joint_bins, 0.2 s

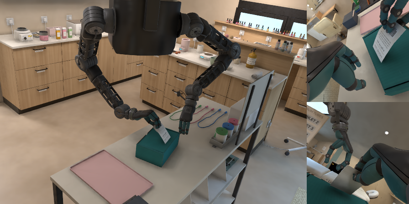R joints -42 7 -32 91 -27 41 8, 177 77 1022, 57 61 -55, 41 37 83, 0, tips 15 41 124, 21 52 125, 4 53 125, -12 52 121. L joints -24 67 -46 130 -10 -37 47, 216 210 1009, 0 6 -100, -81 59 4, 36, tips 15 -21 125, 21 -72 126, 4 -72 125, -12 -73 121. Torso joints 661. Base. Camera 1311 -389 1770, -84 31 -45, 30 95 11

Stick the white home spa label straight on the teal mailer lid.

131 127 131 116 131 138 126 0 128 128 128 128 128 128 128 128 128 128 128 128 131 115 123 126 125 121 121 96 128 128 128 128 128 128 128 128 128 128 128 128 128 128 128 128
